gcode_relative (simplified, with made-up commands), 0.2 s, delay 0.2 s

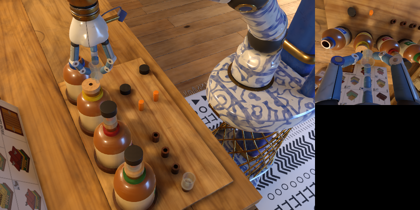R 588 -84 263, -1 1 -100, 33 94 0, 28, tips 0 -22 146, 19 11 146, -18 11 146. Base. Camera 718 446 744, -34 -55 -76, -88 47 5

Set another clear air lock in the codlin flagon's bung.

G91 G1 X1.6 Y-1.5 Z-3.8 A0.0 B0.0 C0.0 S12.6
M100 (middle) -1.2 -0.4 0.8
